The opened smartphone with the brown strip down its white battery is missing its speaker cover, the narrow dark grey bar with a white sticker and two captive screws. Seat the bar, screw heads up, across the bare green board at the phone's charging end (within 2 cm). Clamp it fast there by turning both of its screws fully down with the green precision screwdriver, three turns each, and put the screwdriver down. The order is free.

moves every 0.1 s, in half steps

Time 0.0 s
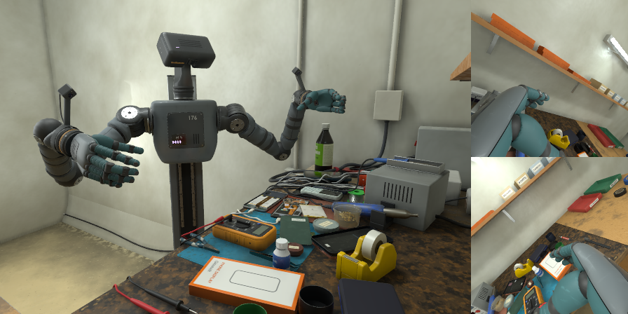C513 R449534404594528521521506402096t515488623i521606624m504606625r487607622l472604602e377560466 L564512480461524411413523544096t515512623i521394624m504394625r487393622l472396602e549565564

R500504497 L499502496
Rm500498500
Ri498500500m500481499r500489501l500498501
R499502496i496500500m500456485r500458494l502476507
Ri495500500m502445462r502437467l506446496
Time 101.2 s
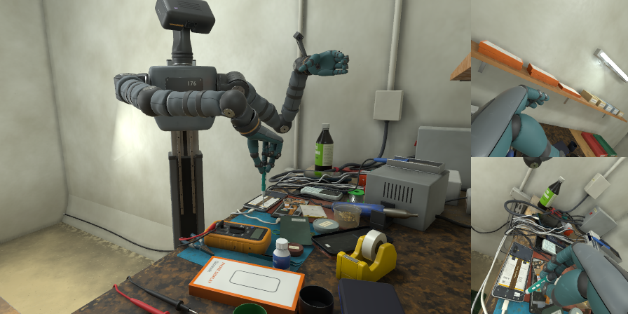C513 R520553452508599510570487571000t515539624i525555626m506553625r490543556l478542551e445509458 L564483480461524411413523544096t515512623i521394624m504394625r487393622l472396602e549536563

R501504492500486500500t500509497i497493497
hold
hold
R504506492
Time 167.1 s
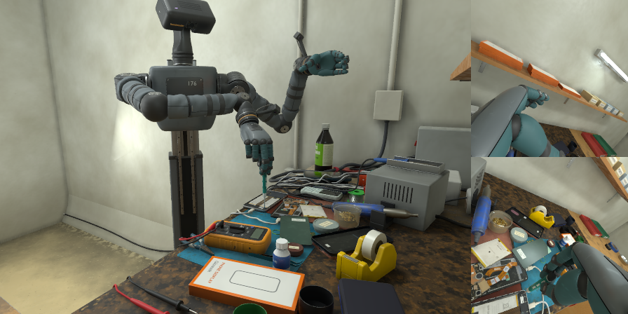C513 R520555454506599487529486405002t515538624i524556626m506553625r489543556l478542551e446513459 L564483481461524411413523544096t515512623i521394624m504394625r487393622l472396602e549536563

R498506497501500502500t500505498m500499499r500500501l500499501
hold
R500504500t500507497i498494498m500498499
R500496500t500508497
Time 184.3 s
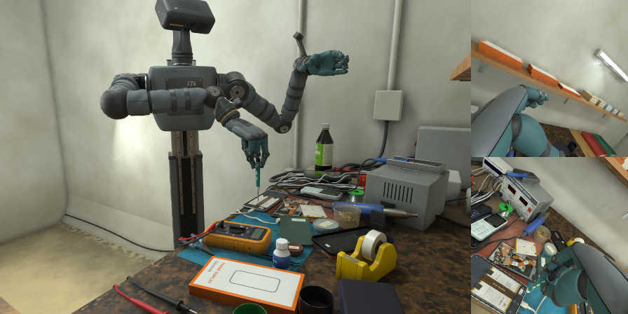C513 R515551456511599498587489453002t515538624i524556626m506553625r490542559l478541553e423510449 L564483480461524411413523544096t515512623i521394624m504394625r487393622l472396602e549536563

R490502500502464499500
R492502499502466499500
R493504500500466500500t499505498i499495498
R493504500500466500500
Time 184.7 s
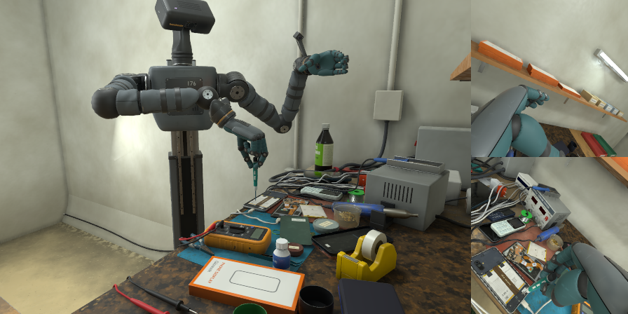C513 R514551456512599502597489477002t515538624i524556626m506553625r490542559l478541553e418509449 L564483480461524411413523544096t515512623i521394624m504394625r487393622l472396602e549536563

R493504500501466502500
R492504499500466500500
R493504500500464500500
R491504502500464500500
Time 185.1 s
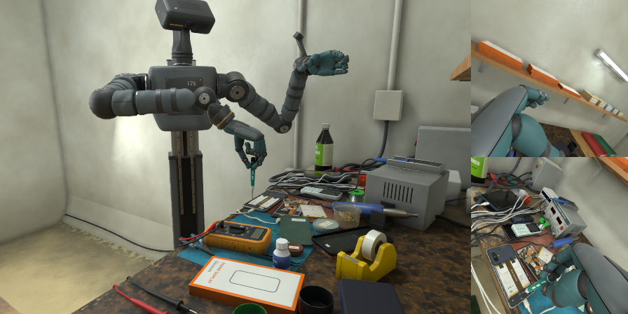C513 R512551457511599505599489503002t514537624i524555626m506553625r490542559l478541553e417510448 L564483480461524411413523544096t515512623i521394624m504394625r487393622l472396602e549536563

R493502500500466500500
R493504500500466500500
R494504502500464500500
R494504502500464500500
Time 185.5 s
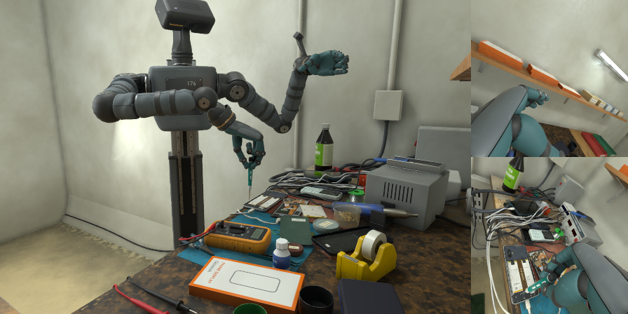C513 R511552459509599508595489529002t514537624i524555626m506553625r490542559l478541553e419512449 L564483480461524411413523544096t515512623i521394624m504394625r487393622l472396602e549536563

R493504500500466500500e514498502
R493504500500468500500
R494504499500472500500
R497510500500480500500
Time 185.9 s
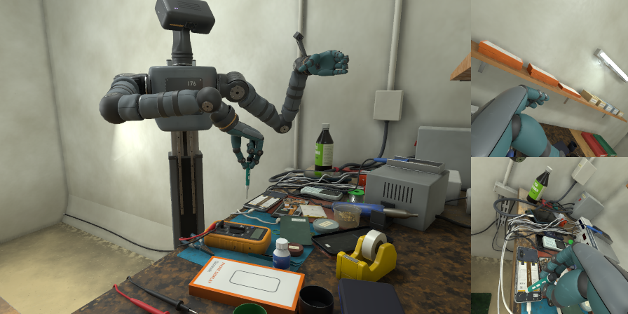C513 R509552460507599510586489550002t514537624i524555626m506553625r490542559l478541553e423513450 L564483480461524411413523544096t515512623i521394624m504394625r487393622l472396602e549536563

R499514498500488500500
R498510497
hold
hold
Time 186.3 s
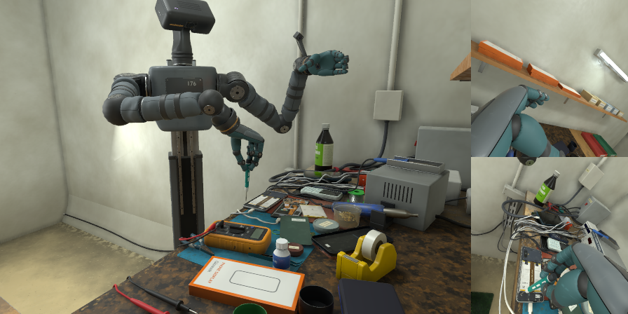C513 R509553460507599510583489555002t514537624i524555626m506553625r490542559l478541553e424514450 L564483480461524411413523544096t515512623i521394624m504394625r487393622l472396602e549536563

hold
R502506493
R506508491
R504510492
R501512494
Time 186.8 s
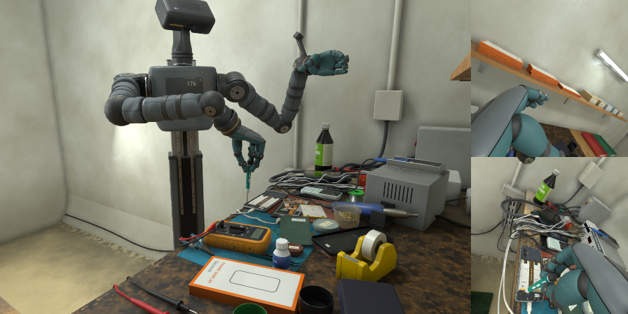C513 R510554459506599510583489555002t514537624i524555626m506553625r490542559l478541553e425514451 L564483480461524411413523544096t515512623i521394624m504394625r487393622l472396602e549536563

R499510496
hold
hold
Rt501506499i499496499m500498499
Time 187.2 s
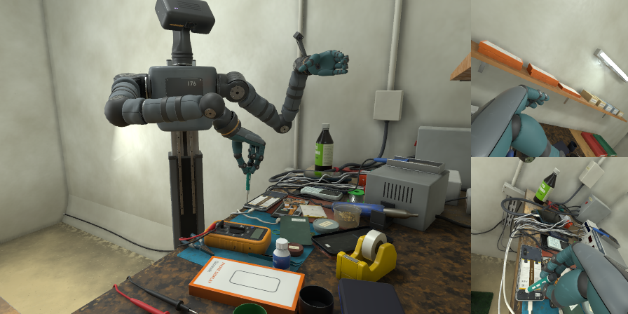C513 R510555459507599510583489555002t514537624i524555626m506553625r490542559l478541553e425515451 L564483480461524411413523544096t515512623i521394624m504394625r487393622l472396602e549536563

hold
R500498497
R500494497
R500492497
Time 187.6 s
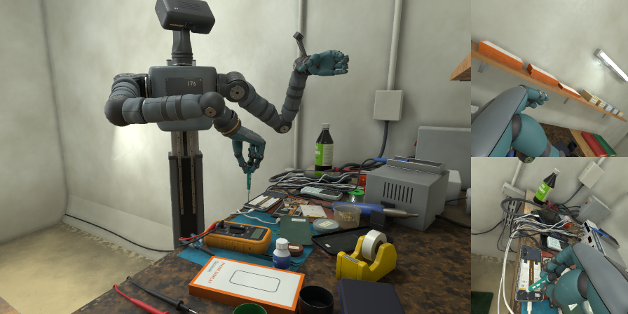C513 R510554459506599510583489555002t515538624i525556626m506553625r490542559l478541553e425514451 L564483480461524411413523544096t515512623i521394624m504394625r487393622l472396602e549536563

R499494496
hold
hold
hold
R498506497
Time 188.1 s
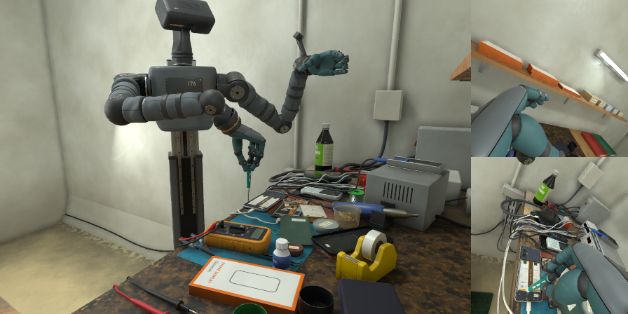C513 R510553459506599510583489555002t515538624i525556626m506553625r490542559l478541553e425514451 L564483480461524411413523544096t515512623i521394624m504394625r487393622l472396602e549536563

R496508498
R496512498
R498512497
R499510496
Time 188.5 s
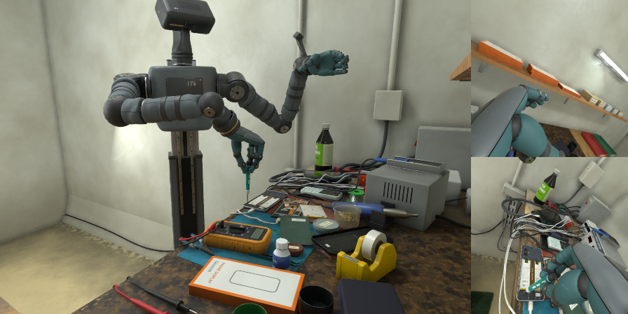C513 R509555459507599510583489555002t515538624i525556626m506553625r490542559l478541553e425515451 L564483480461524411413523544096t515512623i521394624m504394625r487393622l472396602e549536563

hold
hold
R498504497500528500500t500507497i498495498r500500499
R495504496498558501500t500508497i498494498m500497498l500501499
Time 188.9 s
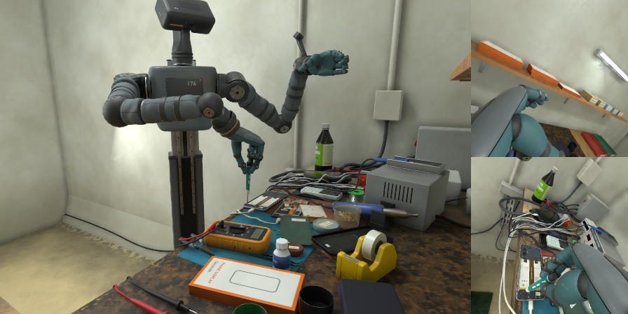C513 R509555459507599509587489548002t515538624i524556626m506553625r490542559l478541553e423515450 L564483480461524411413523544096t515512623i521394624m504394625r487393622l472396602e549536563

R492504499500570500500r500501498l500501498e443470485
R493504500502570499500e456480491
R494504502502568499500r500501498e472504499
R497504502500568500500
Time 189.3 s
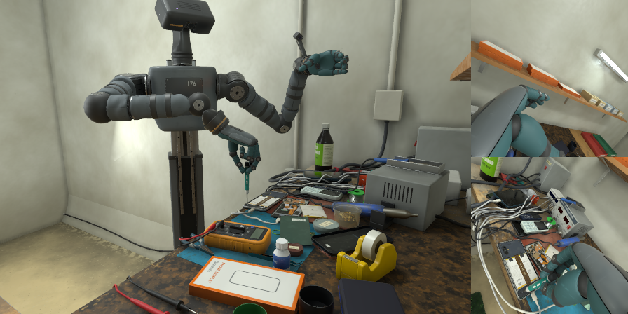C513 R508555460511599504599489499001t514538624i524556626m506553625r490543557l478542551e413513449 L564483480461524411413523544096t515512623i521394624m504394625r487393622l472396602e549536563

R497504500500570500500
R497504500500572500500
R499502498499572498500
R500502500499570498500
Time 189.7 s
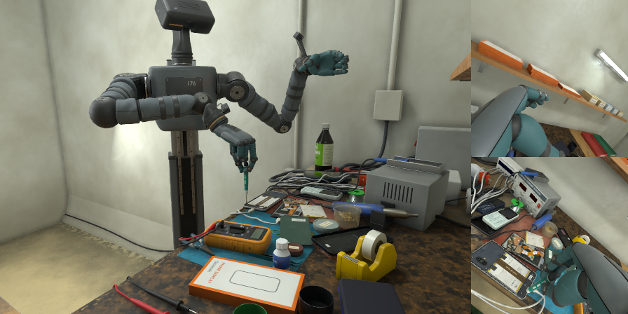C513 R508555460512599497585489449001t514538624i524556626m506553625r490543556l478542551e417516450 L564483480461524411413523544096t515512623i521394624m504394625r487393622l472396602e549536563

R501502502500570500500
R500504503500570500500e573502517
R500504503500570500500
R500502500500570500500e579496528
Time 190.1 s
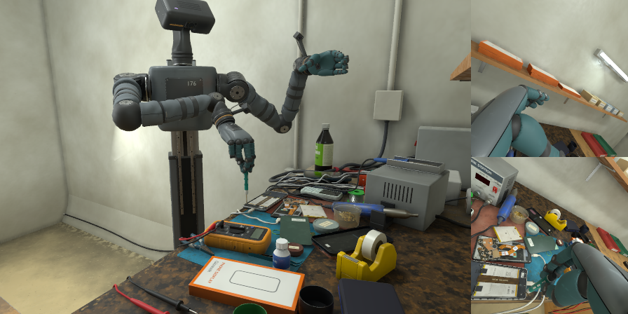C513 R508555461509599492548488413001t514538624i524556626m506553625r490543556l478542551e431518454 L564483480461524411413523544096t515512623i521394624m504394625r487393622l472396602e549536563

R501502502500570500500e581482531
R501504502500564500500e573484533
R500502500500540500500
Rt501507498i499495498m501498500
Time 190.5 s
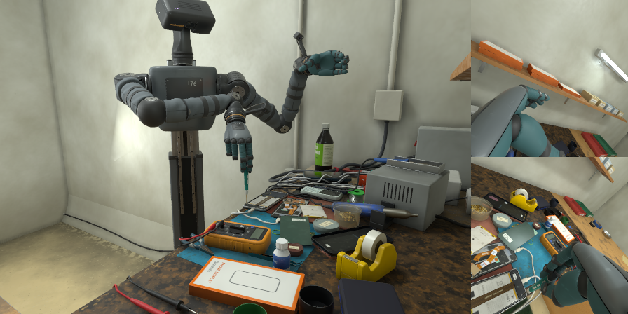C513 R508555462505599488507488401001t514538624i524556626m506553625r490543556l478542551e444516459 L564483480461524411413523544096t515512623i521394624m504394625r487393622l472396602e549536563

Rt500505499m501499500r500500501
Rr500499501l501500501
Rt500506498i499496499r500499502l501499501
Rl501499501
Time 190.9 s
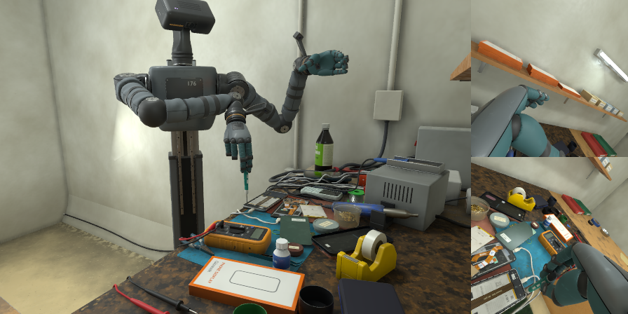C513 R508555461505599488506488401002t514538624i525556626m506554625r490542557l479541552e444516459 L564483480461524411413523544096t515512623i521394624m504394625r487393622l472396602e549536563

R500504500
hold
hold
hold
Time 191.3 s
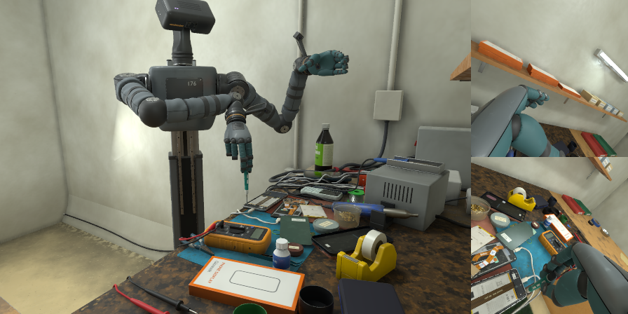C513 R508555462505599488507488401002t514538624i525556626m506554625r490542558l479541552e445516459 L564483480461524411413523544096t515512623i521394624m504394625r487393622l472396602e549536563

R500494497e508486501
R499488496500494500500e502470493
R498490494500462500500e469464473
R494498492502426499500
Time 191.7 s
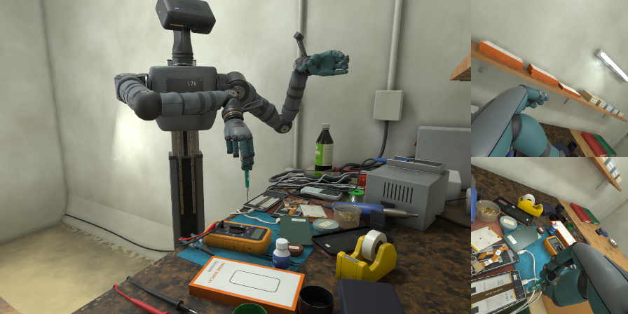C513 R508553462507599489526488404002t514538624i525556626m506554625r490542558l479541552e442511456 L564483481461524411413523544096t515512623i521394624m504394625r487393622l472396602e549536563

R493500490502410499500
R496502491502408499500t501507498i498494498m500497499
R501502492501408502500r500500499
R502502493501408502500t501508497m499496498l500501499
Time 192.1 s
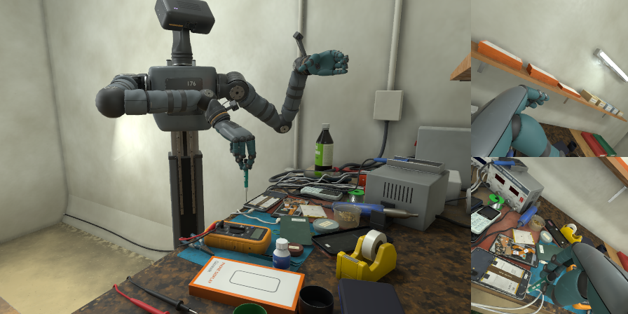C513 R508553460511599497581489443002t515538624i525556626m506554625r490542558l479541552e421509449 L564483480461524411413523544096t515512623i521394624m504394625r487393622l472396602e549536563

R501502492502416499500r499501498
R501502492502424499500
R501502492502430499500m500498499
R504500492500434497500
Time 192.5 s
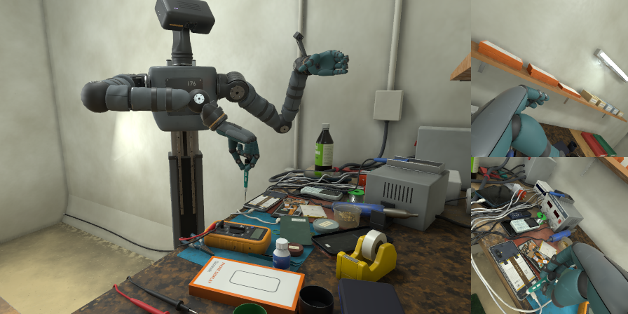C513 R508553460511599504599489495001t515538624i525556626m506553625r489543556l478542551e413505448 L564483480461524411413523544096t515512623i521394624m504394625r487393622l472396602e549536563

R504500492500438497500
R505502494500436500500
R505506494500428500500e546540510
R505506496502428499500e557536515
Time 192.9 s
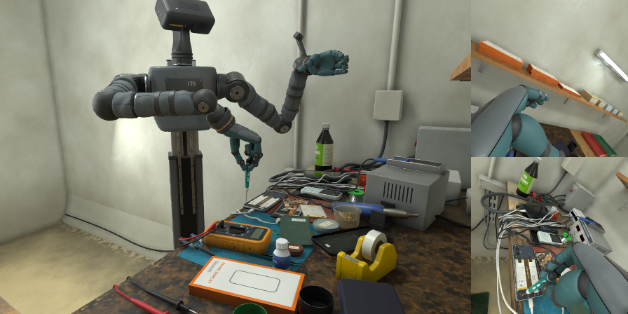C513 R509553459508599510589489543001t515538624i525556626m506553625r489543556l478542551e419510449 L564483480461524411413523544096t515512623i521394624m504394625r487393622l472396602e549536563

R500504497500454497500
R499502496499484498500
hold
hold
hold
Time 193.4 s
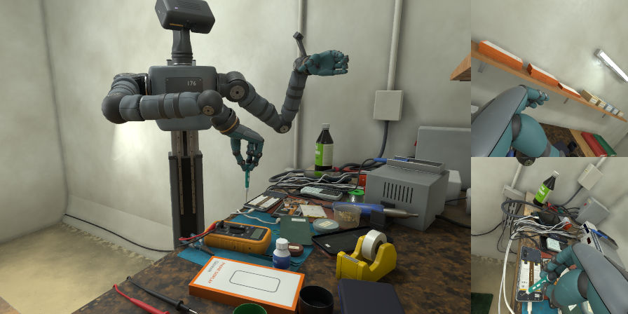C513 R509553459507599511583488555001t515538624i525556626m506553625r489543556l478542551e424513450 L564483480461524411413523544096t515512623i521394624m504394625r487393622l472396602e549536563

hold
R503504500
R504508502
R503512500
R500512497
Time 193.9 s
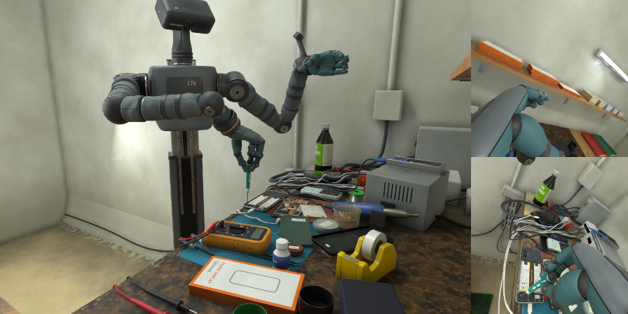C513 R510554460507599511583488555001t515538624i525556626m506553625r489543556l478542551e425513450 L564483480461524411413523544096t515512623i521394624m504394625r487393622l472396602e549536563

hold
R498506497
hold
hold
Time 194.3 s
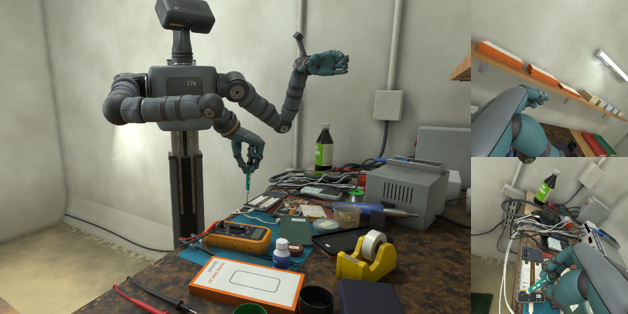C513 R510555460507599510583488555001t515538624i525556626m506553625r489543556l478542551e424514450 L564483480461524411413523544096t515512623i521394624m504394625r487393622l472396602e549536563

R500502497500498500500
hold
R499502496500516500500
R499502496498544501500
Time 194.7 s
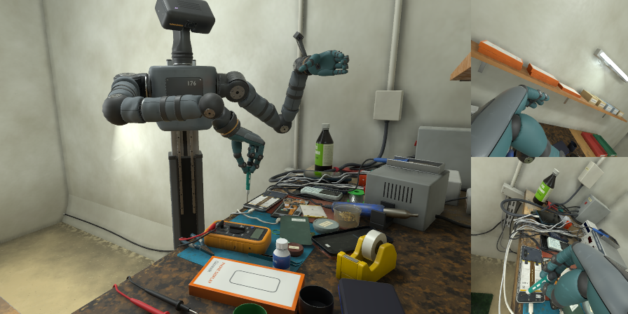C513 R510555460507599510585489551001t515538624i525556626m506553625r489543556l478542551e423513450 L564483480461524411413523544096t515512623i521394624m504394625r487393622l472396602e549536563

R498502497500562500500
R496504498502566499500
R496504498502566499500
R497502500503564500500e485486497
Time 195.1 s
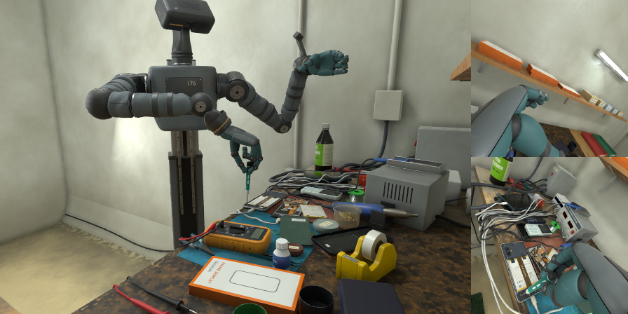C513 R509555460511599505599489507001t515539623i525556626m506554625r489543556l478542551e414509448 L564483480461524411413523544096t515512623i521394624m504394625r487393622l472396602e549536563

R497502500503564500500t500507498i498493497l500500499
R499502498500568500500
R500504497500570500500
R500502497502570499500t502507498i498494498m500497498
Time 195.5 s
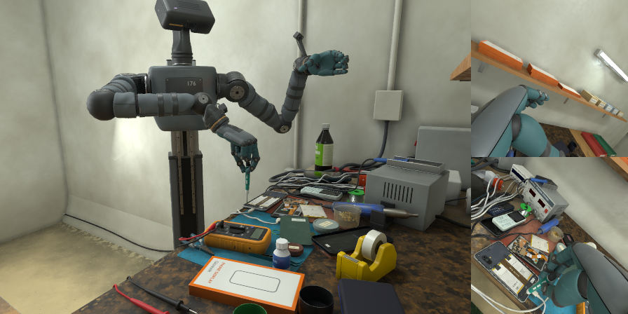C513 R509555460512599500590489459001t514538624i524555626m506553625r489543556l478542551e416511449 L564483480461524411413523544096t515512623i521394624m504394625r487393622l472396602e549536563

R499502496502570499500
R499502498500570500500
R500502500500570500500e576504520
R499502498500570500500
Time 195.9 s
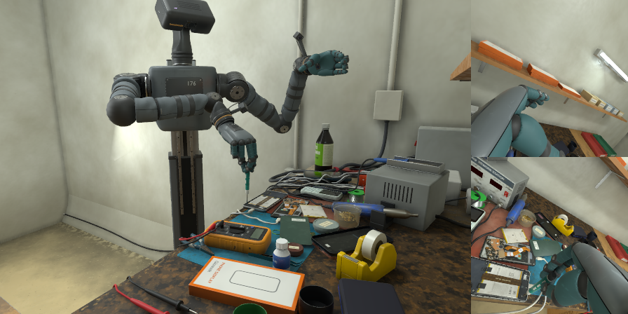C513 R509555461511599494557489419002t515538624i524556626m506553624r489543556l478542551e428514452 L564483480461524411413523544096t515512623i521394624m504394625r487393622l472396602e549536563

R499502498500570500500
R498504501501570502500e579506538
R500504500501560502500e567488532
R499502498498534501500
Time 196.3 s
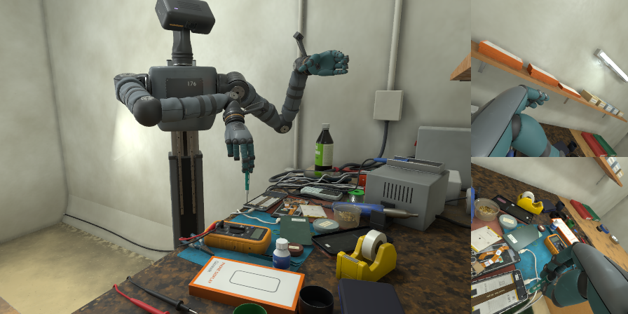C513 R509555461507599490511489401002t515538624i524556626m506553624r489543556l478542551e443515458 L564483480461524411413523544096t515512623i521394624m504394625r487393622l472396602e549536563

Rt500507498m500498500
Rt500506498i499494498l501500501
hold
Rt500505499i499495498r500500501
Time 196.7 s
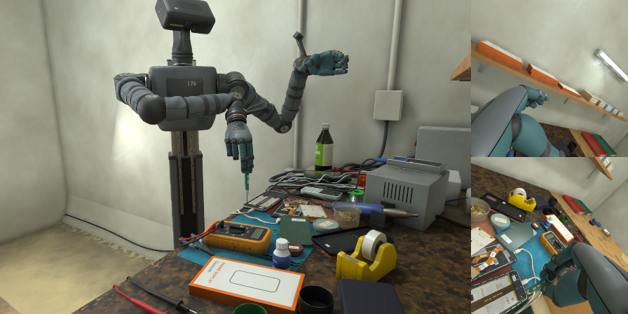C513 R509555461506599489507488401002t514538624i525555626m506553625r489543556l478542551e444514459 L564483480461524411413523544096t515512623i521394624m504394625r487393622l472396602e549536563

R500500497l500500501
R500492497r500499501e508484501
R499488496502490499500r500499501l501499501e497476492
R498494494500454500500e462476474
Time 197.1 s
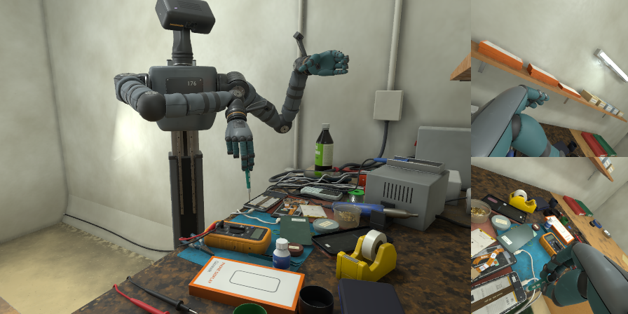C513 R509553461506599489510489401002t514537624i525555626m506553625r490542558l478541552e444512458 L564483480461524411413523544096t515512623i521394624m504394625r487393622l472396602e549536563

R497502492500420500500
R497502492500408500500t501507498
R498502494500408500500
R499504496501408502500t501508497i498495498m500497498r500501499l500501500e420480478
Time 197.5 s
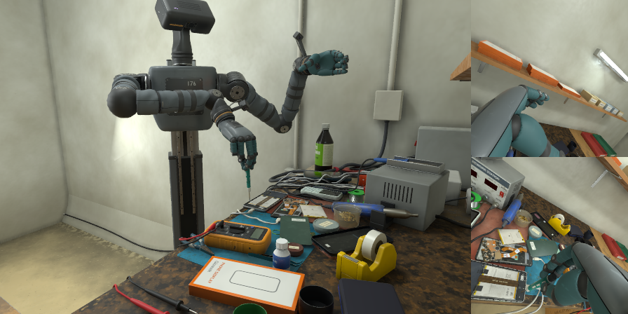C513 R509553460511599495567489426002t514538624i525555626m506553625r490542558l479541552e425509450 L563483480461524411413523544096t515512623i521394624m504394625r487393622l472396602e549536563

R502504496501410502500l500501499
R502502496502420499500i498494498r500501498
R501500494502428499500
R501500494502432499500l500500499
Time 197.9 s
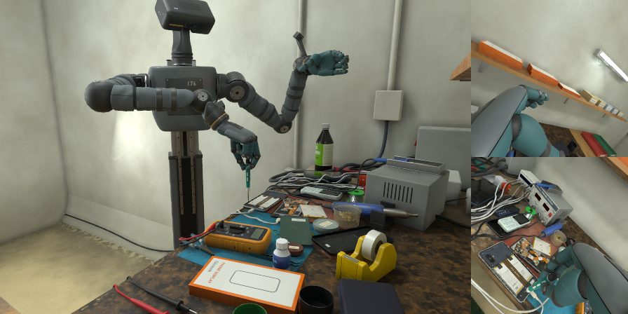C513 R509553460511599502597490478001t514538624i524556626m506553625r490543557l478542551e415504448 L564483480461524411413523544096t515512623i521394624m504394625r487393622l472396602e549536563

R502502493500436497500
R502502493499438498500
R502502496500434500500
R503504498500428500500e544544512
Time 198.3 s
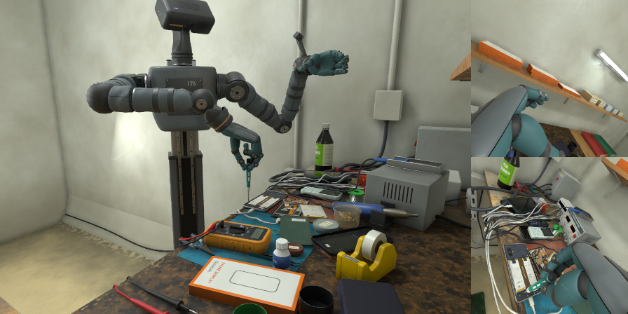C513 R509553460509599507596490526001t514538624i524556626m506553625r490543556l478541551e417507448 L564483480461524411413523544096t515512623i521394624m504394625r487393622l472396602e549536563

R503506498502430499500
R502504499502456499500
hold
Rt500506498i499495498
